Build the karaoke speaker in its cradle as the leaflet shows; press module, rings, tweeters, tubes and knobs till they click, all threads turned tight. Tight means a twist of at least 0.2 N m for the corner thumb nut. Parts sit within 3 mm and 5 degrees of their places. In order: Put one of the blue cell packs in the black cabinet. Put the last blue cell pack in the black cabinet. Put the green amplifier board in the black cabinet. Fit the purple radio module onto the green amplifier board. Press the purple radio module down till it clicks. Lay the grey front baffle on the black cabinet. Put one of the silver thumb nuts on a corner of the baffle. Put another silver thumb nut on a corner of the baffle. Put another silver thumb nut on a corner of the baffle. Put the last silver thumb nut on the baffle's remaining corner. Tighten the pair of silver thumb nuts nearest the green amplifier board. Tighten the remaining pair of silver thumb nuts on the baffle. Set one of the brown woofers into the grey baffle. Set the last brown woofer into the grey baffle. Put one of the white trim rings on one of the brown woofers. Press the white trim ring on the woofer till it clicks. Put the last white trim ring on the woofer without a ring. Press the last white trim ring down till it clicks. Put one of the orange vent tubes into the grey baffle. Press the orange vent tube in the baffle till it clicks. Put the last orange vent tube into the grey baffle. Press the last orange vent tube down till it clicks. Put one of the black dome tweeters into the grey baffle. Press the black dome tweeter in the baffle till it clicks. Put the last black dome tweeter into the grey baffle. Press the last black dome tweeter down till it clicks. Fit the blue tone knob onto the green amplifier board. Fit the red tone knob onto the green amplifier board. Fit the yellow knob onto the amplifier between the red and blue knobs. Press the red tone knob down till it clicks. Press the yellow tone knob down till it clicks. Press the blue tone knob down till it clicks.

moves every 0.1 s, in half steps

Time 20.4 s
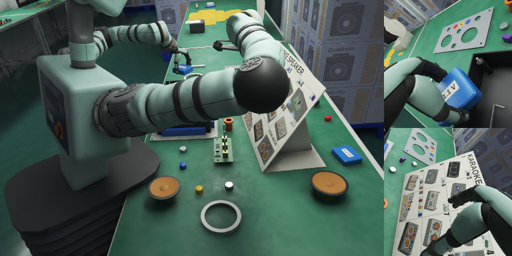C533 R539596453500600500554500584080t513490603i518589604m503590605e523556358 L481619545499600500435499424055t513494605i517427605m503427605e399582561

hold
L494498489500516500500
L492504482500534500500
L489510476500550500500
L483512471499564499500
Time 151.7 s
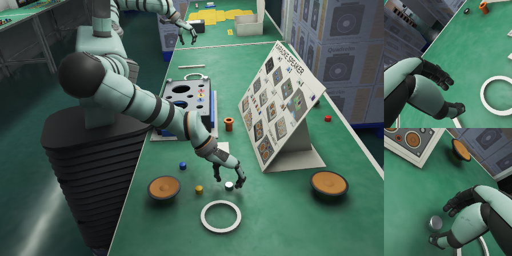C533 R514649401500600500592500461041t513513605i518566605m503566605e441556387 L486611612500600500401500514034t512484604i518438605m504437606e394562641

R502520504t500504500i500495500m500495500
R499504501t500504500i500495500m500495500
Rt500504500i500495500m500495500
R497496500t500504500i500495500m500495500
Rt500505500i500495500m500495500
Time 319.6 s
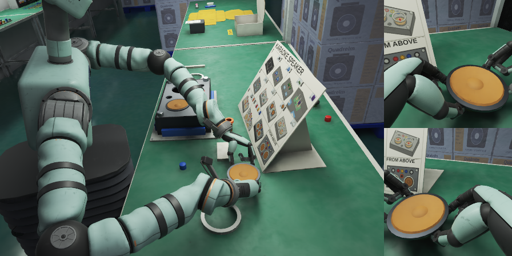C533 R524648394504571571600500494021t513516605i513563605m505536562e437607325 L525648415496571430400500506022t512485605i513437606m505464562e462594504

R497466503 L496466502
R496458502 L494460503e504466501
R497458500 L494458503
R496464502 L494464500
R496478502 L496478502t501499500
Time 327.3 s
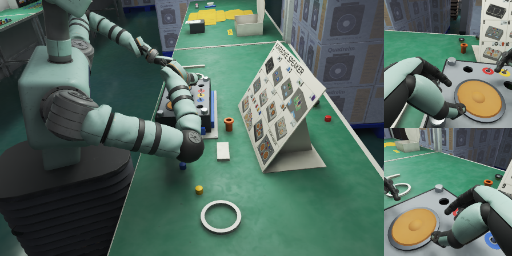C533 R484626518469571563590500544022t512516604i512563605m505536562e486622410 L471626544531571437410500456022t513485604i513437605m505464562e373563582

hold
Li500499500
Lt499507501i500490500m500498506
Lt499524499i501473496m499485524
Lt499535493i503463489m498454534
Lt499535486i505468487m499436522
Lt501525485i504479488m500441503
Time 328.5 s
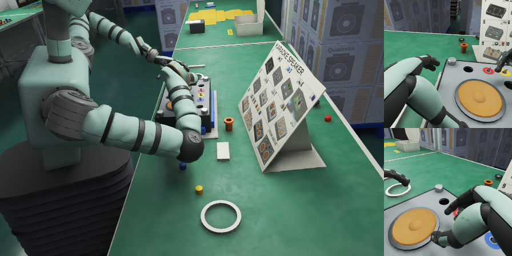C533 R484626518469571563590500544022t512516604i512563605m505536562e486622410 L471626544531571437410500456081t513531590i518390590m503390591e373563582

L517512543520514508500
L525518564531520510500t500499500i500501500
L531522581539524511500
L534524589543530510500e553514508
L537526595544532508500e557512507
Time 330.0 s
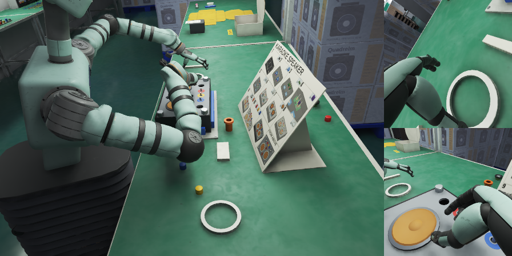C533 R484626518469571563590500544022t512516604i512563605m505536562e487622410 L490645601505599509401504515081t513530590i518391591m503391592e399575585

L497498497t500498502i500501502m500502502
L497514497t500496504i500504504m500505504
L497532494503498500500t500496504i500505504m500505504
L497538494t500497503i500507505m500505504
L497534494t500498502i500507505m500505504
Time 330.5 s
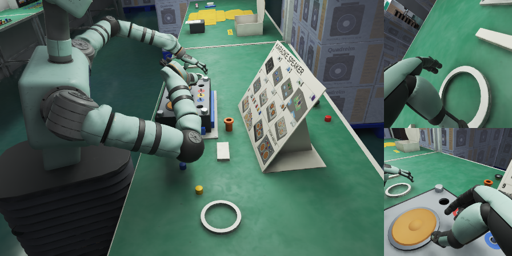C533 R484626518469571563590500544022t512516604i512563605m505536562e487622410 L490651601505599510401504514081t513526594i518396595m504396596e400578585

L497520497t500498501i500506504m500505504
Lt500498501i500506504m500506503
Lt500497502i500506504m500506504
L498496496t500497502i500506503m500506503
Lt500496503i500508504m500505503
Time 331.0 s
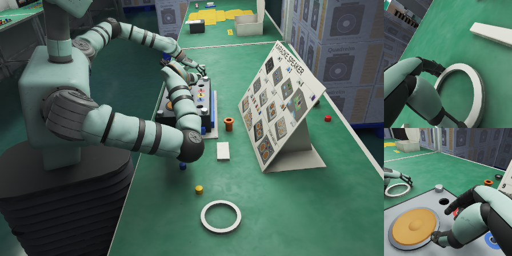C533 R484626518469571563590500544022t512516604i512563605m505536562e487622410 L490654601505599510401504514081t513522597i517406602m504405602e401579585

Lt500495503i500505502m500505503
Lt500500499i500501500m500505502
Lt500501499m500506501
Lm500506501
hold
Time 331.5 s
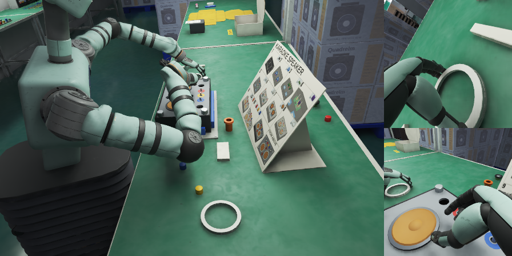C533 R484626518469571563590500544022t512516604i512563605m505536562e486622410 L490654600505599510401504514081t513522597i518407602m503409604e400579585

Lt500497502i500502501m500501501
Lt500493503i500504501m500502500
Lt500491504i500506502
Li500507503m500505501
L499496499
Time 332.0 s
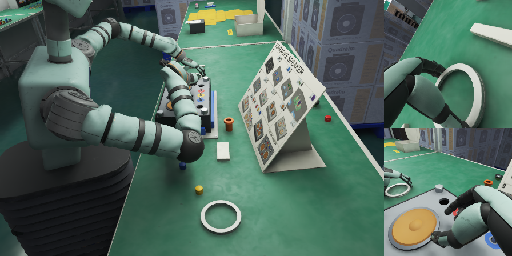C533 R484626518469571563590500544022t512516604i512563605m505536562e486622410 L490654601505599510401504514081t513518599i518406602m503408604e400579585

R498494485488500495500 L498478496t499495502m500506502
R496490469474500487500 L497454489500502500500t499496501i499509503
R493484452457498479500e533430509 L493434463500506500500e486462498
R491480439445498474500e536406517 L488424437500510500500
R491480434440500471500 L484424420500514500500
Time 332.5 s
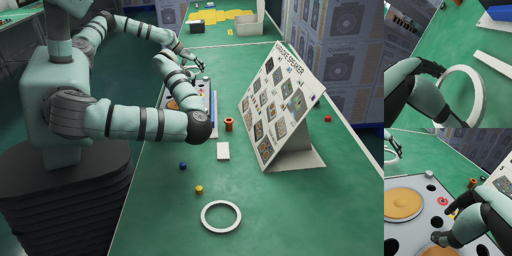C533 R484624508481590539589500545022t512516604i512564605m505536562e493608412 L489642593506599510402504518081t513519599i518407603m503409605e396571585

R491482437440500471500 L483428410500516500500
R494486448448500476500 L481436403500518500500
R496488461461500483500 L482446399499518501500
R499492477478500491500 L482458393499518501500
R500494492 L480470386499520501500
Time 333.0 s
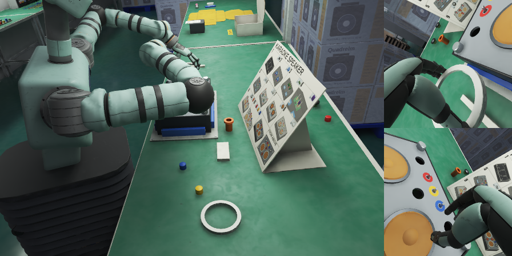C533 R483622494500600500590500545022t512516604i512564605m505536562e496587417 L484626564507599510406503535081t513519599i518407603m503409605e390565584

R498496496 L479484385500522500500
L480494386500522500500
L481504389497520500500e532498497
L479512396497518500500
L484516417500514500500t498496501
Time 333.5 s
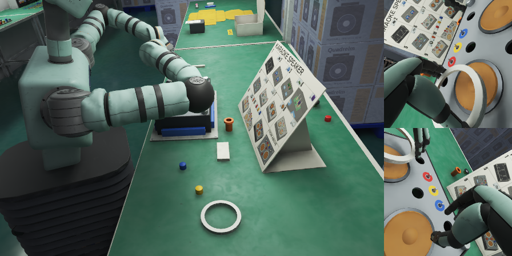C533 R483622494500600500590500545022t512516604i512564605m505536562e496587417 L479627535509599508414504552081t513519599i518407603m503409605e395564584

L490518444500510500500
L493510469
L495502487499502501500
hold
hold
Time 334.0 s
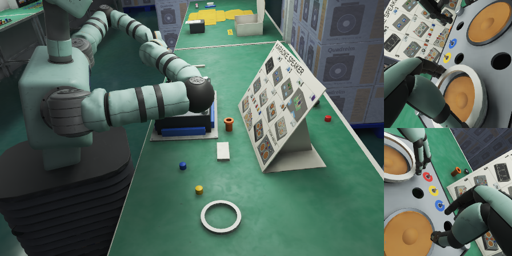C533 R483622494500600500590500545022t512516604i512564605m505536562e496587417 L478629530509599508416503555081t513519599i518408603m503409605e400565583

hold
hold
R498498496
R500498494
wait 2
L499500499496500499500
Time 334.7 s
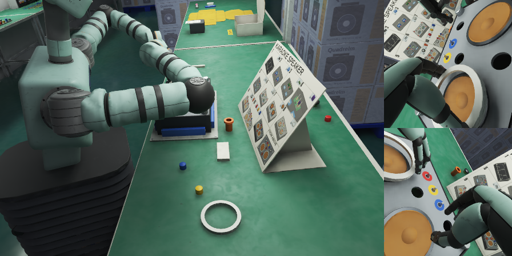C533 R483622494500600500590500545022t512516604i512564605m505536562e496587417 L478629530509599508416503555081t513519599i518408603m503409605e400565583

L499506501492500500500
L497508500
L497508497
L497506497
R498498496 L499506499
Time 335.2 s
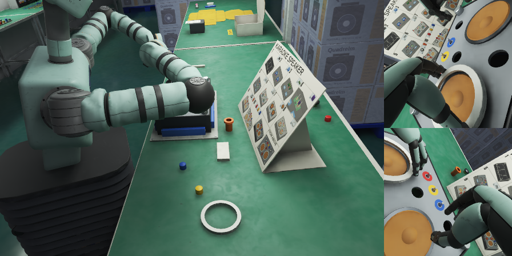C533 R483622494500600500590500545022t512516604i512564605m505536562e496587417 L478632530509600504416505554081t513519599i518408603m503409605e399567584

hold
hold
hold
Lt498498501i500504501m501503500
Lt500501500i500501500m500501500
Lt500501499i500499499m500499499
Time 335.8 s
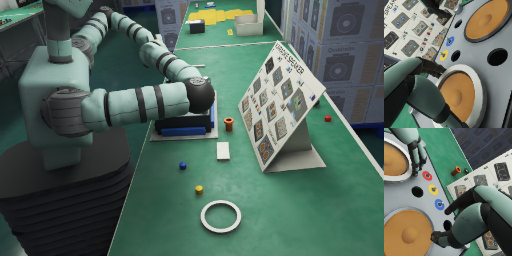C533 R483622494500600500590500545022t512516604i512564605m505536562e496587417 L478633530509600504416505554081t512520598i518407602m504408605e399567584

Lt499501499i500498499m500498499
Lt498502499i500498499m500498499
Lt500503498i500497498m500497498
Lt500507495i500491494m500489493
Lt501504496m500490493
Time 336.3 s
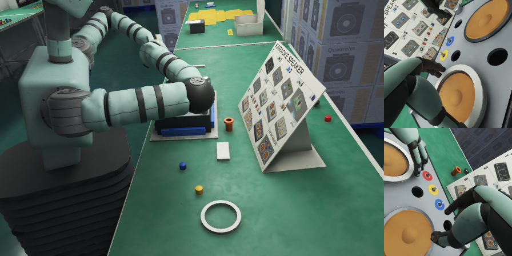C533 R483622494500600500590500545022t512516604i512564605m505536562e496587417 L478633530509600504416505554081t512524596i518402599m503403601e399567584

Lt501501499i500495496
Lt501498501m500498498
L498488496
L498474496
L497470500496500504500
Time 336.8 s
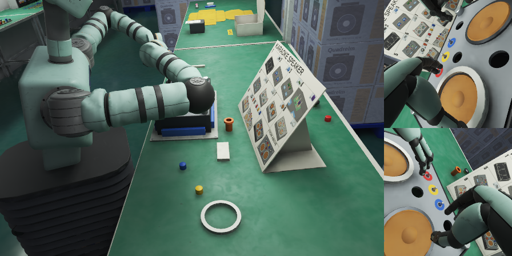C533 R483622494500600500590500545022t512516604i512564605m505536562e496587417 L478630530509600504416505554081t513525595i518397595m503396596e399566584

L497480503492500512500
L497490503492502512500
hold
hold
hold
Lt500496503i500504503m500505504
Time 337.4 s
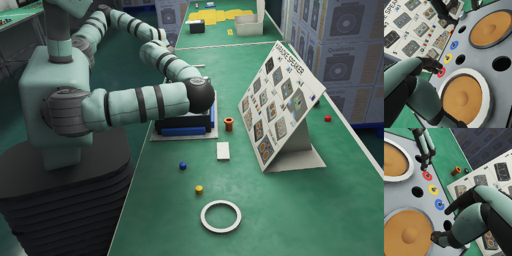C533 R483622494500600500590500545022t512516604i512564605m505536562e496587417 L477628531502600499416502555081t513525595i518397595m503396596e398565583

Lt500490506i500510507m500511507
L500496497t500489506i500511507m500512507
Lt500492505i500512507m500512505
Lt500495503i500505503m500505503
Li500505502m500504501
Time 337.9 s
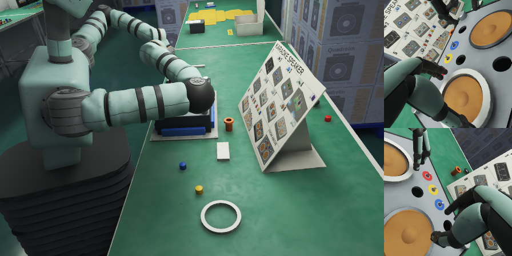C533 R483622494500600500590500545022t512516604i512564605m505536562e496587417 L477628531502600499416502555081t513513602i518410604m503411605e398565583

Lt500497501i500501500m500501500
Lt500488503i500506502m500505501
Lt500498501i500499500m500501500
Lt500494502i500504501m500503500
L497500497t500502499i500498499m500499499
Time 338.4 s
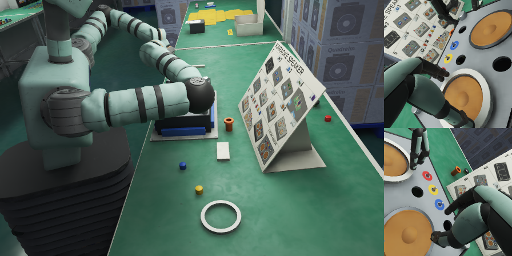C533 R483622494500600500590500545022t512516604i512564605m505536562e496587417 L477628531502600499416502555079t513507604i518416606m503414605e398565583

L497508497m500499500
L499514499
L500514497
L499514499i500495499
L499520499t500498500i500497499m500501500
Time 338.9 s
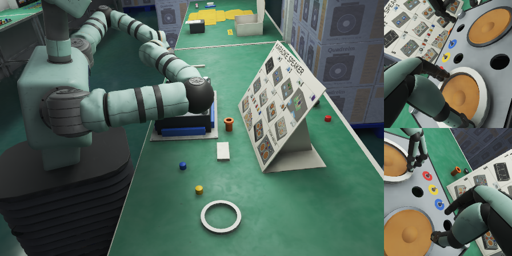C533 R483622494500600500590500545022t512516604i512564605m505536562e496587417 L477630531503600499416503555081t513509603i518417606m503413605e399566584

L499524499t500488503i500504501m500504501
Lt501484504i500508502m500505502
L499510501t501488503i500504501m501503502
L499490501t501491502i500501500
L500480500t501494502i500499500m501502501
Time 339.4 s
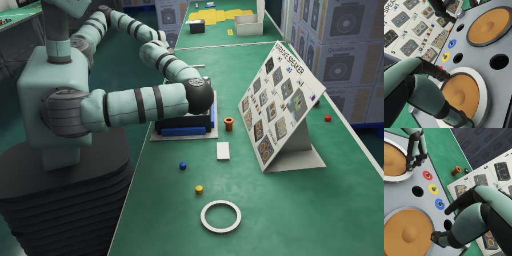C533 R483622494500600500590500545022t512516604i512564605m505536562e496588417 L477630531502600499416502555074t512504605i517421607m503415605e399566584

R499494499 Lt500499500i500496499
L496490496t500506499i500493498m500497500
hold
hold
Rt500498501i500502500m500500501
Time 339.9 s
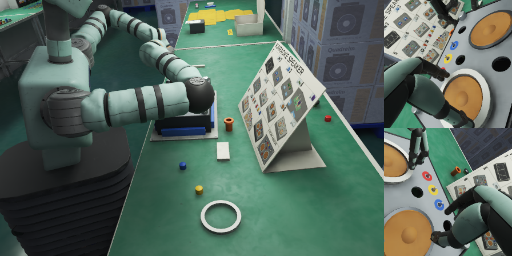C533 R483622494500600500590500545022t512516604i512564605m505536562e496587417 L477628531502600499416503555079t513507604i517416606m504413606e398565584

Rt500489501i500513499m499503510 Lt500501500
Rt500474499i500530494m498523530
Rt500461489i501538488m498555532
Rt500468487i503531487m499567516
Rt500480488m500549500
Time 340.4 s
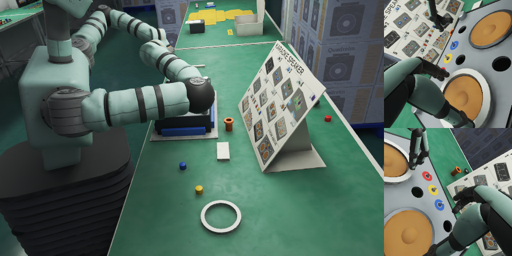C533 R483622494500600500590500545080t512479598i513602595m503585599e496587417 L477628531502600499416503555080t513508604i517416606m504413606e398565584

Rt501491492i504506495m501522494
Ri503503497m500510495
Rm500505497
R501496484t500499499i501501500m500502499 L498490496
R507490463499500499500 L498476496501498501500
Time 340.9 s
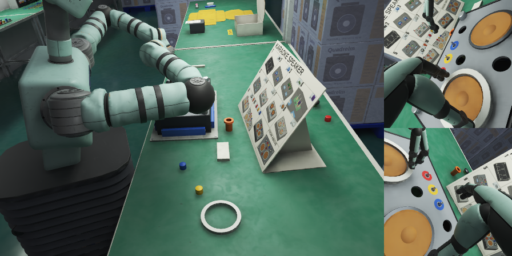C533 R484622493500600500590500545080t513470590i518610590m503610591e496587416 L477627531502600499416503555080t513508604i517416606m504413606e398565583

R513486436e509500440 L497476494
R521484410499498499500e510506411 L497486494
R527486394499494499500e503512388
R529492387497490497500e493520376
R531500387497486497500e478532368
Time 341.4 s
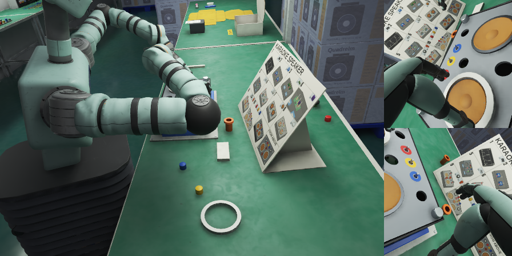C533 R490619469502600499587499549080t513470590i518610591m503610592e497589390 L477624530502600499416502554080t513508604i517416606m504413606e398564583

R533508388497482497500e461542363
R534518390497476497500e441550361
R533532394497468497500
R535544398497462497500
R536554405497458497500
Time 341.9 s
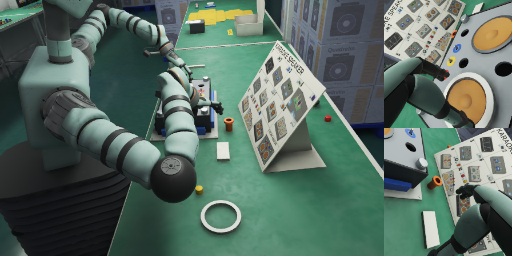C533 R500627439504600498571498570080t513470590i518610591m503610592e479600351 L477624530502600499416502554080t513508604i517416606m504413606e398564583

R532560407497464497500e406520413
R525556403498476496500e410504427
R516546398498494496500e413482435
R510536392497512497500e416468443
R505528387497526497500e415462451
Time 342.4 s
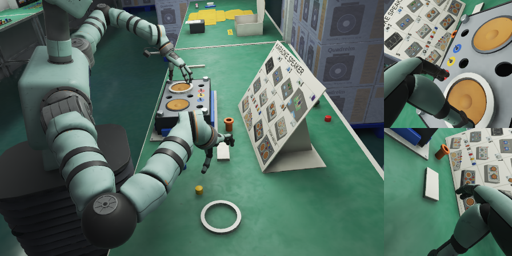C533 R508640412507600498561497579080t513470590i518610591m503610592e454598330 L477624530502600499416502554080t513508604i517416606m504413606e398564583

R499520387497536497500e415472459
R495514388497546497500e414498469
R492508391497552497500e419514479
R491504404496550499500e432518485
R492502427497542500500
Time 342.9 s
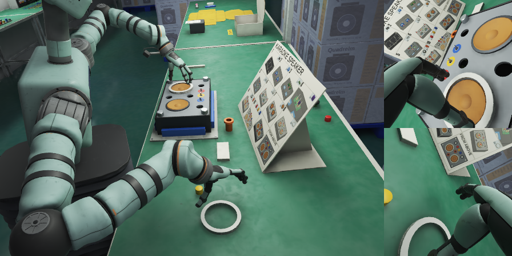C533 R507644382508599493587496549080t513470590i518610591m503610592e431597322 L477624530501600499416502554080t513508604i517416606m504413606e398564583

R493500455497528500500
R494500480
hold
R497498500500502500500
hold
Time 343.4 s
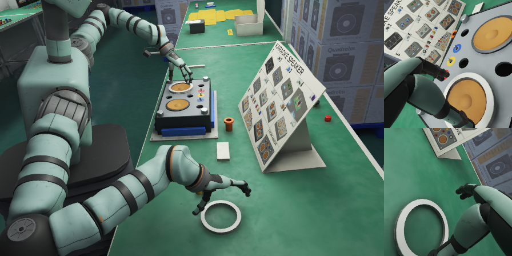C533 R507644376507599491593497537080t513470590i518610591m503610592e427598321 L477625530501600499416502554080t513508604i517416606m504413606e398564583

hold
hold
R499496501
R499496504 L497498503
hold
hold
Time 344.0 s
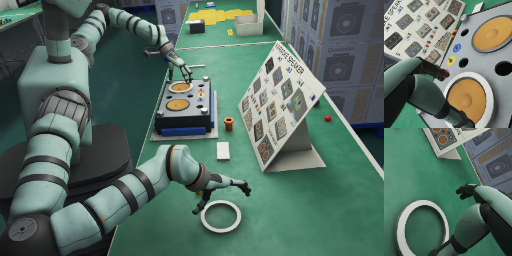C533 R507644376507599491593497537080t513470590i518610591m503610592e427598322 L477625531502600499416502554080t513508604i517416606m504413606e398564583

hold
R493518499t500505504i500493505m500495504
R491538497500498500500
R494542497i500494505m500495504
R496536499t500502502i500495504m500495504
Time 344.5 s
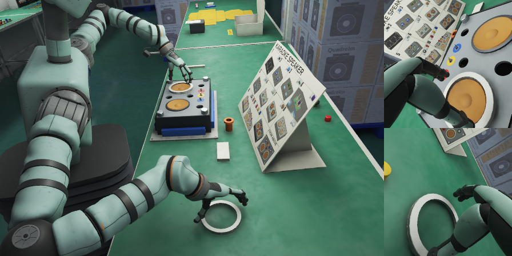C533 R506652376507599491592497538080t513474594i518603596m503604596e426602322 L477625531502600499416502554080t513508604i517416606m504413606e398564583

R496520499i500494504m500495504
R497504500t500501501i500493504m500495503
Rt500503502i500493504m500495504
Rt500504503i500495503m500495503
Rt500504503i500495503m500495503
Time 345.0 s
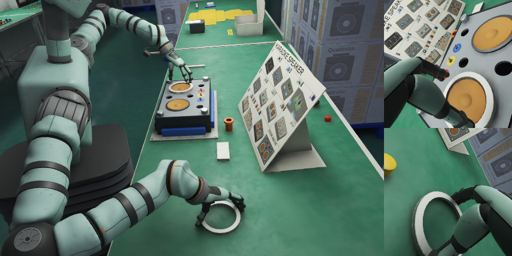C533 R505654376507599491592497538080t513478597i518594602m503596602e425604322 L477625531502600499416502554080t513508604i517416606m504413606e398564583

Rt500504503m500494503
Rt500499499i500499500m500495503
Rm500495502
Rm500494501
Rm500493501
hold
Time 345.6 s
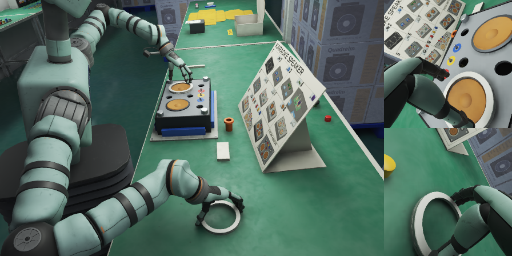C533 R506654376508599491592496538080t513477596i518593602m503592604e425604322 L477625531501600499416502554080t513508604i517416606m504413606e398564583

Rt499503501i500499500m500499500
Rt499507503i500497501m500498500
Rt500508504i500495502m500497501
R499494501t500506503m500496501
R500474506500498500500t500504502i500494502m500494502
